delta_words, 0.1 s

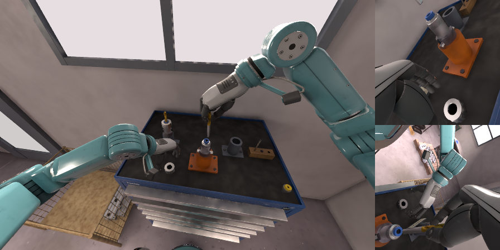R 66 231 292, -8 95 32, -97 0 -24, 0, tips 15 37 124, 17 57 126, 6 45 62. L -71 419 265, 0 100 0, -61 -1 -79, 68, tips 15 -5 124, 21 -88 126, 4 -88 125. Base. Camera 479, 0 66 75, 100 0 0

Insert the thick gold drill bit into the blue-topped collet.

R right 1 down 4 tipaway 1 tipleft 2 open 1t502510497i501490497m500500500 L right 0 close 1t499500500i500500500m500500500 B500500500
